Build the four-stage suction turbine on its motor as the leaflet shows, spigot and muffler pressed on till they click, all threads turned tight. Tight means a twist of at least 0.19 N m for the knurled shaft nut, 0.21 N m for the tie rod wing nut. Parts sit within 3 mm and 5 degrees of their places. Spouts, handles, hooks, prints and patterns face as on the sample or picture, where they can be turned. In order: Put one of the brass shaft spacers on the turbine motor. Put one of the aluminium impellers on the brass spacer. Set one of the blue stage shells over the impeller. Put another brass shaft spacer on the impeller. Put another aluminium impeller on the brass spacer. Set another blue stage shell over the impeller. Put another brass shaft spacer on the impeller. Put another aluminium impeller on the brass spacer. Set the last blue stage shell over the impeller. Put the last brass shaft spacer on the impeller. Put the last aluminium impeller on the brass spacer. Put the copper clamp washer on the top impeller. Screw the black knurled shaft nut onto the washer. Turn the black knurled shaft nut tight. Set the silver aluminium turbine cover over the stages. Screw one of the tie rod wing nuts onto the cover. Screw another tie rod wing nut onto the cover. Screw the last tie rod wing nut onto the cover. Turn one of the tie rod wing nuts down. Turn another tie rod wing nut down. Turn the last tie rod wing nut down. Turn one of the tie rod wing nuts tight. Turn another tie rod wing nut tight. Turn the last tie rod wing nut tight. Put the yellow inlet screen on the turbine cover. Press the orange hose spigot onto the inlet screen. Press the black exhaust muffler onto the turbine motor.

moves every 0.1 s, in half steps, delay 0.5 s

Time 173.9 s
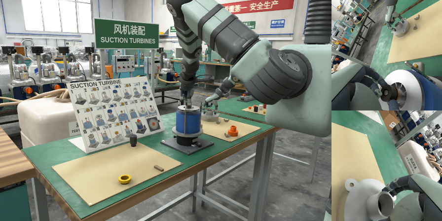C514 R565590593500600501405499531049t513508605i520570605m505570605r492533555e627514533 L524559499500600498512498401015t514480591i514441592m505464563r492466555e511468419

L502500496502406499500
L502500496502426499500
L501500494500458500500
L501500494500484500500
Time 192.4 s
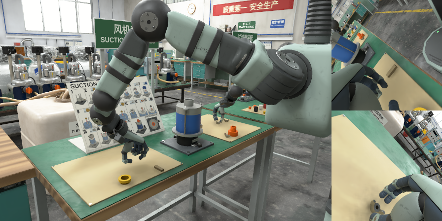C514 R573595570500600501453499588028t513519604i520560605m505560605r492534555e639503533 L477587426501600500425501434015t514480590i514441592m506463563r492466555e492484390

Rt500500501i501500500m500499500r500501500
Rt500503500i500498500m500498500r500500499
Rt499499501i500498501m500499501r500500501
R502498499500502500500t500503500i500495500m500496500
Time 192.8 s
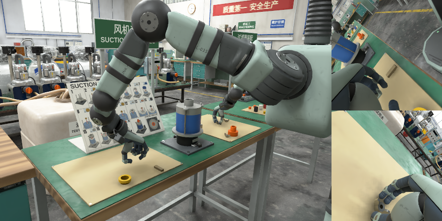C514 R573598571500600501453499588021t513523604i520556605m505557605r492534555e638505533 L477588425501600500425501434015t514480590i514441592m506463563r492466555e492484390

Rt500504500i500494500m500496500
R502498499500500500500t500505500i500494500m500495500
Rt500504500m500496500
Rt500499500i500499499m500495500
